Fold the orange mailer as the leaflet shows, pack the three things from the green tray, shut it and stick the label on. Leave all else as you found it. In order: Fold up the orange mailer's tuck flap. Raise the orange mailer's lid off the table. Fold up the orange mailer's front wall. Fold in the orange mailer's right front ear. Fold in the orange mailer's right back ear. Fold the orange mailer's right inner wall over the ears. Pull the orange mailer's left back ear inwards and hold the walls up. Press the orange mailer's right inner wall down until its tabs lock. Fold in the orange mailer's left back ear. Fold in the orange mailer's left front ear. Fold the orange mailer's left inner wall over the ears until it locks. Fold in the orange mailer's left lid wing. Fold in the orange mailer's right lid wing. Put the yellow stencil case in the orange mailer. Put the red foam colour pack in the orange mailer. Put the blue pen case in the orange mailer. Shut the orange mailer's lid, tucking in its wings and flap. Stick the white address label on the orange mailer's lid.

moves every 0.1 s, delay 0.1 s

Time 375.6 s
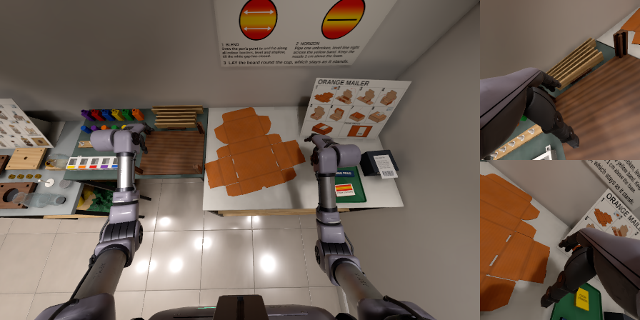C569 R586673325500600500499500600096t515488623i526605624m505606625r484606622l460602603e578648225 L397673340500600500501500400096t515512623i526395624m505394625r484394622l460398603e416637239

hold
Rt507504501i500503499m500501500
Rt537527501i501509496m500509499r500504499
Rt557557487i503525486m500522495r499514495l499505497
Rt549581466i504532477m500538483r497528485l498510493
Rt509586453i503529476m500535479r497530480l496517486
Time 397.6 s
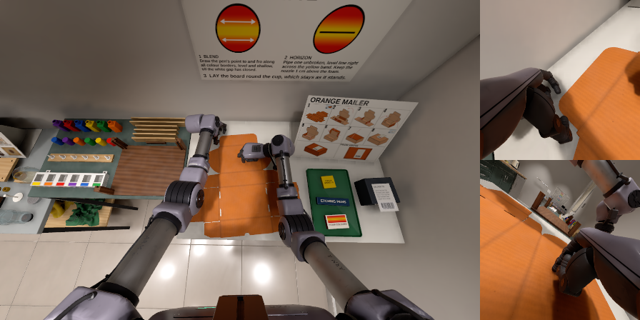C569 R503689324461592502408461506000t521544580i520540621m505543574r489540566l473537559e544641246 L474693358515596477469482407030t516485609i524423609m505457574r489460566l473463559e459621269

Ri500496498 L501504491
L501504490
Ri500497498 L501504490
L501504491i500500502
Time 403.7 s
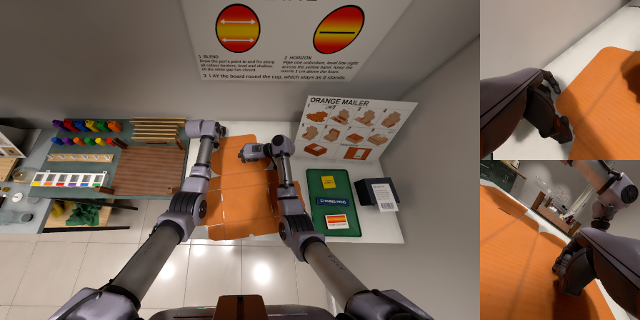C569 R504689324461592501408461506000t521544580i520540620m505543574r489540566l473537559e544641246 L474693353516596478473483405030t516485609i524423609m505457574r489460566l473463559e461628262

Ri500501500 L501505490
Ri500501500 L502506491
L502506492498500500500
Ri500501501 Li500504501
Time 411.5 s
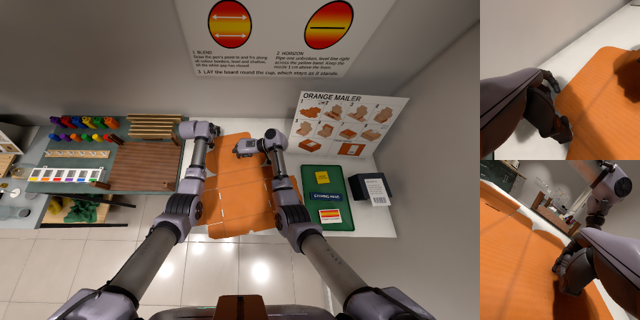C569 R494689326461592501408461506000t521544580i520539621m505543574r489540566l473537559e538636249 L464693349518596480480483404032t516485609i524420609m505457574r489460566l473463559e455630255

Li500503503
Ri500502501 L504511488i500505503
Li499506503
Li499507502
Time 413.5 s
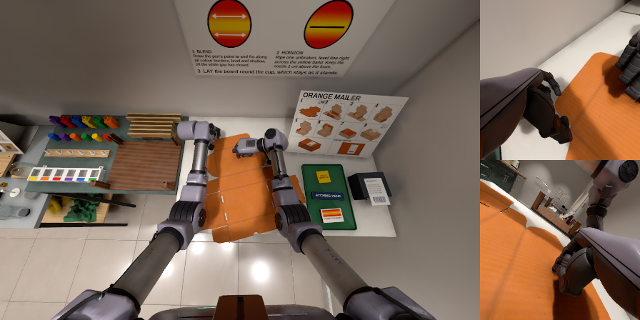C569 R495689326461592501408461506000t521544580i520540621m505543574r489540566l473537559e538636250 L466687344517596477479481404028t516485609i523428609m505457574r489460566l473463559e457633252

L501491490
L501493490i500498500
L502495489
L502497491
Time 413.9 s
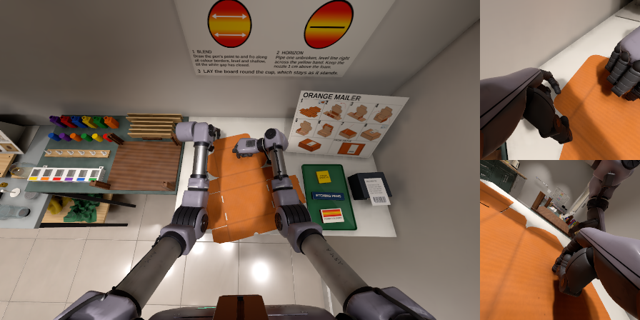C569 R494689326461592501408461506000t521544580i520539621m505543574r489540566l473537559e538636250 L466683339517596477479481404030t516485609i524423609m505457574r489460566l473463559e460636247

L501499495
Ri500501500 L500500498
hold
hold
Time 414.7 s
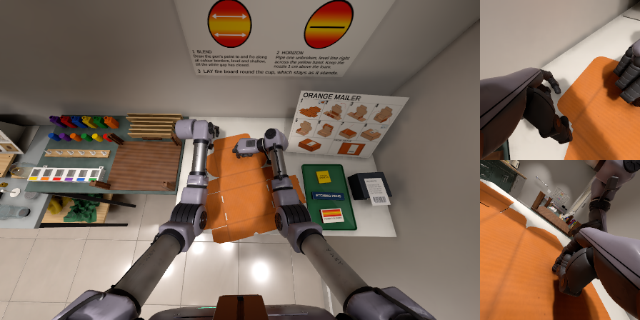C569 R494689326461592501408461506000t521544580i520539621m505543574r489540566l473537559e538636249 L464684344518596478483481403030t516485609i524423609m505457574r489460566l473463559e458634250

Ri500499500 L498520505500499500500
L499508502
L500502500
hold
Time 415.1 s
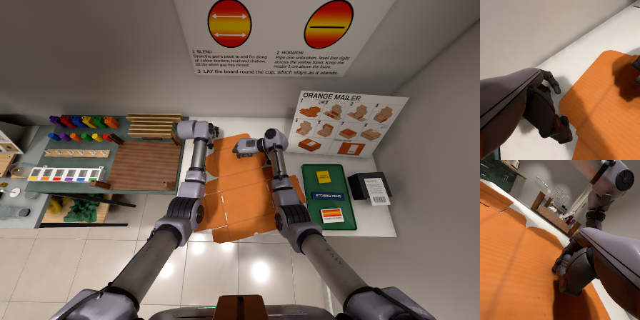C569 R494689326461592501408461506000t521544580i520539621m505543574r489540566l473537559e538636249 L464690347519596478484480403030t516485609i524423609m505457574r489460566l473463559e456631254

hold
Ri500501500
hold
Ri500502501
Ri500502501 L500505498
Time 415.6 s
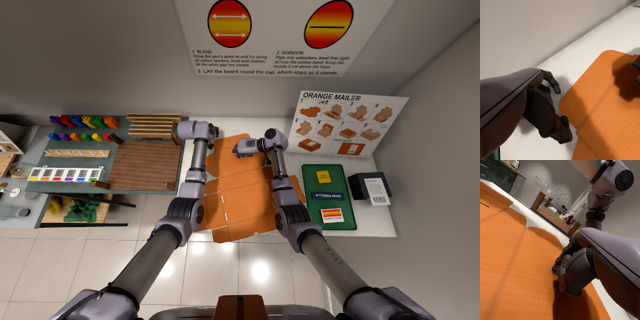C569 R494689326461592501408461506000t521544580i520539621m505543574r489540566l473537559e538636249 L464690346519596478484481403030t516485609i524423609m505457574r489460566l473463559e456632254

L501514497
L501516496
Ri500502501 L500510494
L500508490i500497503
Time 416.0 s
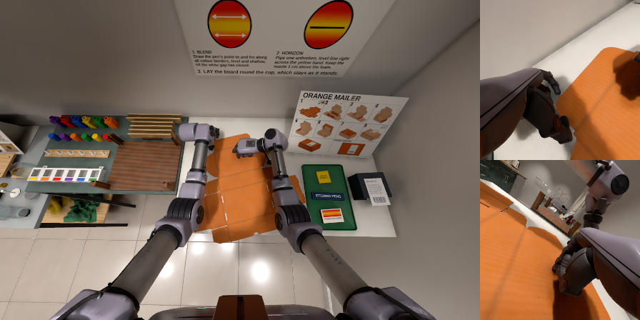C569 R495689326461592501408461506000t521544580i520540621m505543574r489540566l473537559e538636249 L464693346519596480484482403029t516485609i524425607m505457574r489460566l473463559e456632253

L501508488i500497503
L502508488
L503509487i500499504
L503509487
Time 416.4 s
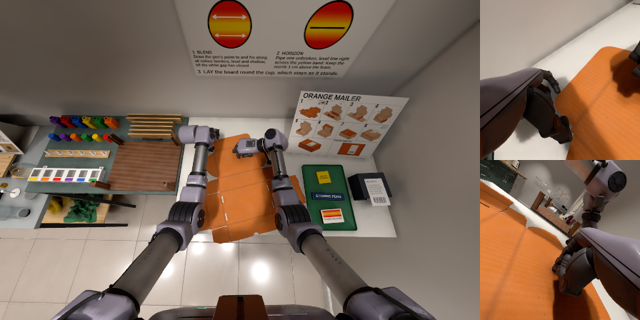C569 R494689326461592501408461506000t521544580i520539621m505543574r489540566l473537559e538636249 L464693345519596481485483403031t516485609i524421608m505457574r489460566l473463559e457634250

L504509486
Ri500503501 L504510486i500502503
Li500504503
hold
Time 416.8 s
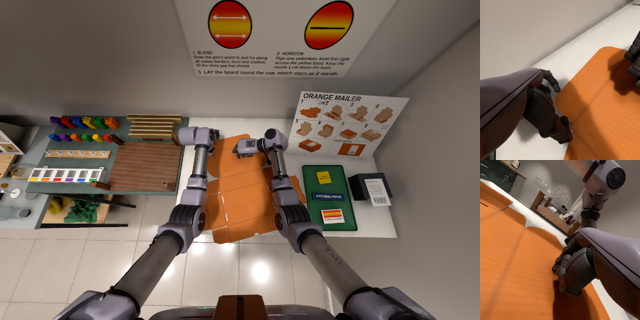C569 R494690326461592501408461505000t521544580i520540621m505543574r489540566l473537559e539636249 L464693344519596481485484402033t516485609i524418610m505457574r489460566l473463559e457635249

Li499506502
Ri500502501 Li499507502
R500504496i500501501 L503512488i499508502 B500499500
R497504496 L500512488i499509502 B500496500
R494504496i500501501 L497512488i499509501 B500493500
R493504496 L494512487i499510501 B500490500
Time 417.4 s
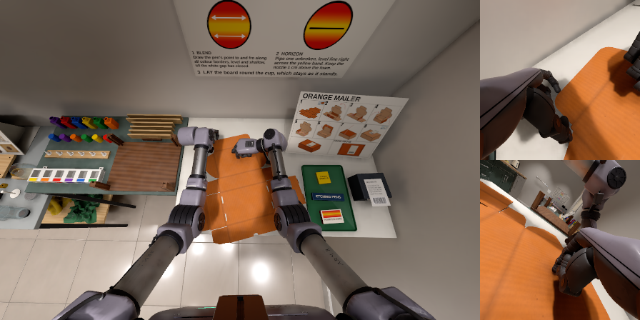C569 R493690326461592501408461505000t521544580i520538620m505543574r489540566l473537559e538636249 L463693344519596481485484402032t516485609i524419611m505457574r489460566l473463559e457635248

R491504496 L493512487i499510500 B500489500
R492504496 L493511488i499509500 B500489500
R493504497 L495511489 B500492500
Ri500502501 B500496500
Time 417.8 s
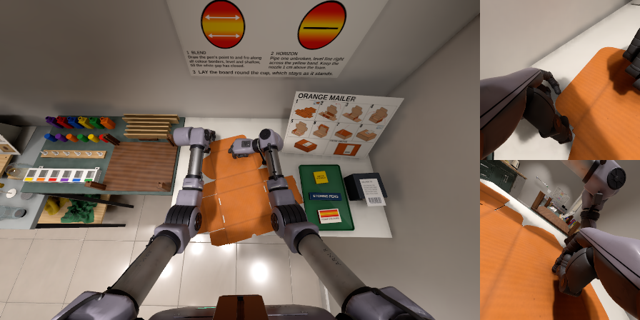C569 R490690329461592501408461506000t521544580i520539621m505543574r489540566l473537559e535636252 L460693346519596480484483403030t516485609i524424609m505457574r489460566l473463559e454636252

Ri500502501 L501510490
hold
Li500504502
Ri500503501
hold
L502510490
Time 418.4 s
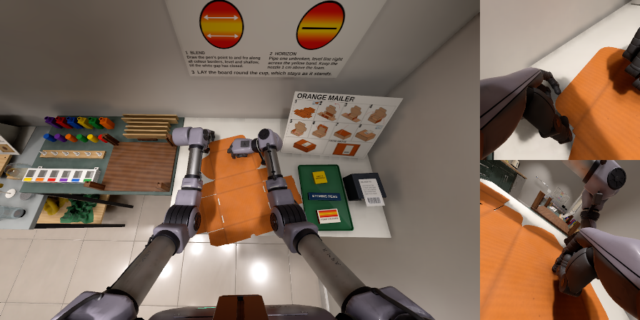C569 R489690329461592502408461506000t521544580i520539621m505543574r489540566l473537559e534635252 L459693346519596480484483403030t516485609i524424609m505457574r489460566l473463559e453636252

Li500503502
hold
Ri500502501
Ri500501501 Li500502502
L502511490
L503512489
L503513488i500501502
L504514487496501500500
Li500501502
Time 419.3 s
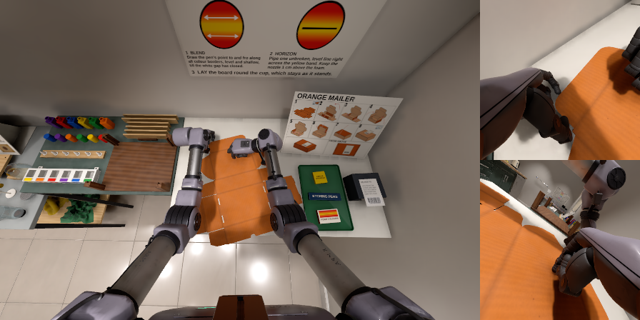C569 R489690329461592502408461506000t521544580i520539620m505543574r489540566l473537559e534635252 L459693346519596481484483403030t516485609i524423609m505457574r489460566l473463559e453636252

L504514488
Li500501503
hold
Ri500503501 Li500500504
L504512487
L504510487
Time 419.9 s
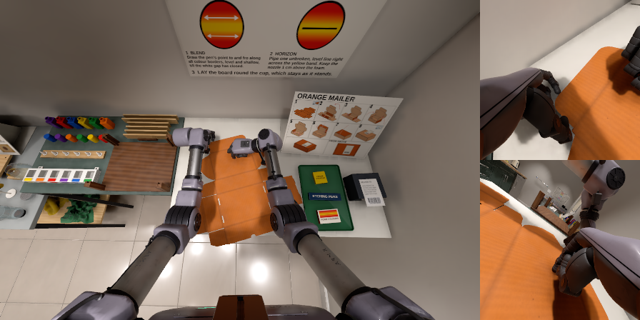C569 R489690329461592502408461506000t521544580i520539620m505544574r489540566l473537559e534635252 L459693346519596481484484403030t516485609i524423609m505457574r489460566l473463559e453637251

L504509488i500500504
L504509489i500501504
Ri500502501 L505508489
L505508490i500502503
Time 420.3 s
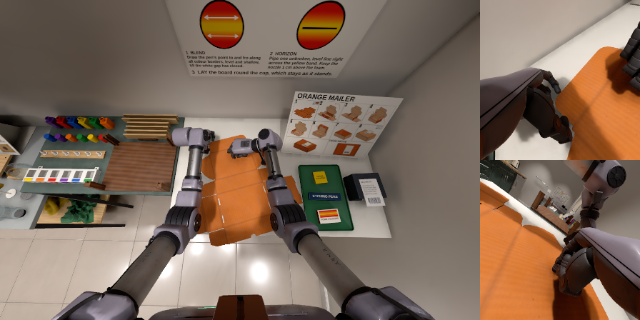C569 R489690329461592502408461506000t521544580i520539620m505543574r489540566l473537559e534635252 L459693345518596480484483403031t516485609i524420611m505457574r489460566l473463559e453637251

Ri500501501 L505507490i500503502
Ri500501501 L505504490i500504502
L505502490i500505501
Ri500501501 L505500491i500506500
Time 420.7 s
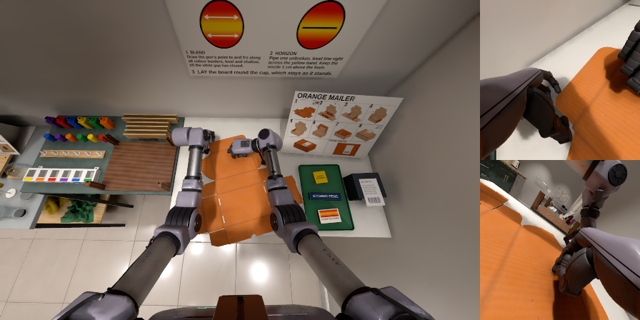C569 R489690329461592502408461507000t521544580i520537620m505543574r489540566l473537559e534635252 L460692344519596479484482403032t516485609i524419613m505457574r489460566l473463559e454637251

Ri500502501 L504497492i500507499
L504493492i499508498
Ri500503502 L504490492i499508497
Ri500504502 L504489491i499508496
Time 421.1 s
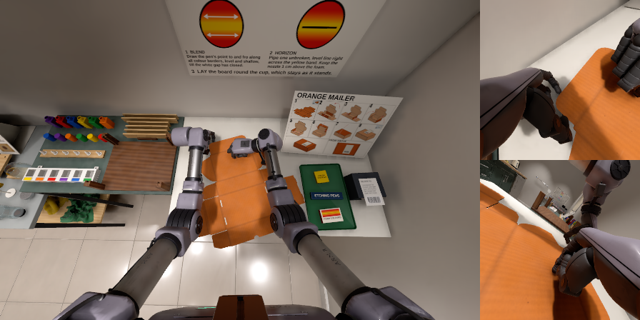C569 R489690329461592501408461507000t521544580i520537619m505543574r489540566l473537559e534635252 L460689342518596478484481403032t516485609i524420612m505457574r489460566l473463559e455638249

L504491489499501500500
L502491490i500498499
Ri500504502 L501492490i501496501
L502495489
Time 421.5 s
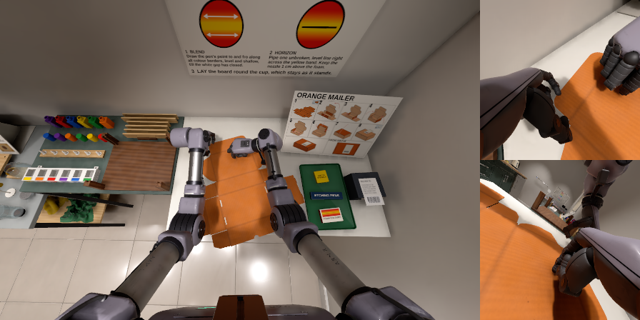C569 R489690329461592502408461507000t521544580i520538620m505543574r489540566l473537559e534635252 L461685338518596477483480403029t516485609i524425609m505457574r489460566l473463559e457639246

L502498491
L501499496i500499500
hold
hold
L497501511500498500500
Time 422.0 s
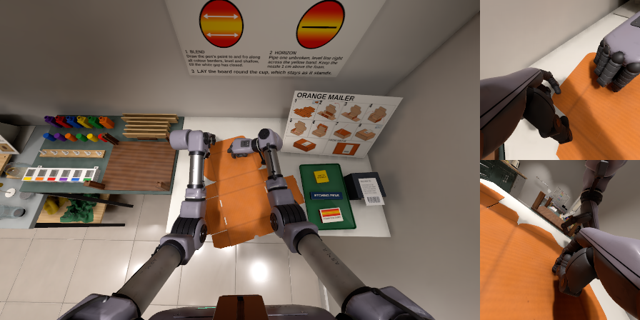C569 R489690329461592502408461507000t521544580i520538620m505543574r489540566l473537559e534635252 L462684335518596477483480403030t516485609i524423610m505457574r489460566l473463559e457640244

L494505521500495500500
L494515521
L496525513
L497520505
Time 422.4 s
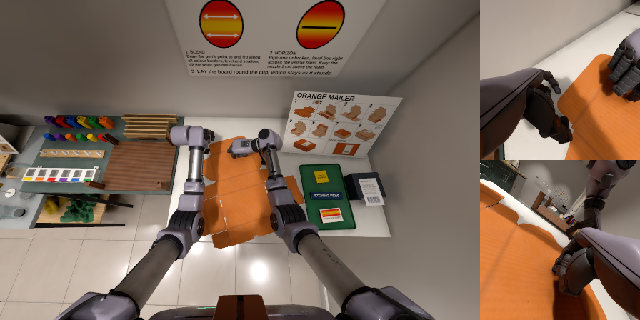C569 R489690329461592502408461507000t521544580i520538620m505543574r489540566l473537559e534635252 L460689343519595477487479403030t516485609i524423610m505457574r489460566l473463559e454637251

hold
L500501500
hold
Ri500505502
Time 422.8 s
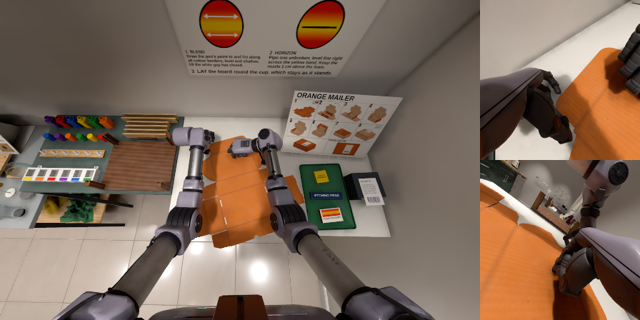C569 R489690329461592502408461507000t521544580i520538620m505544574r489540566l473537559e534635252 L460692344519596478487480403030t516485609i524423610m505457574r489460566l473463559e454637251

R499504499
R498504501 L499501501 B499499500
R497503503i500504503 L497500504 B496498500
R497503506i500504503 L496500507 B493497500
